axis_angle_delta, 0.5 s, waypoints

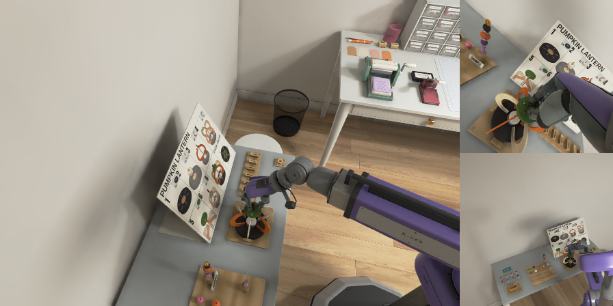R 563 -326 146, 4 2 -100, 98 -21 3, 8, tips 15 36 121, 24 58 122, 7 59 123, -8 30 75, -18 32 67. Base. Camera 683 185 1070, -5 -62 -78, -100 7 1

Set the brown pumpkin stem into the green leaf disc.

position: 0.1 0.0 -0.4; gripper: 0.5; thumb: 0.0 0.1 0.0; index: 0.0 0.1 0.0; middle: 0.0 -0.1 0.0; ring: 0.0 0.0 -0.1; little: 0.1 0.0 0.0
base: 0.0 0.0 0.0
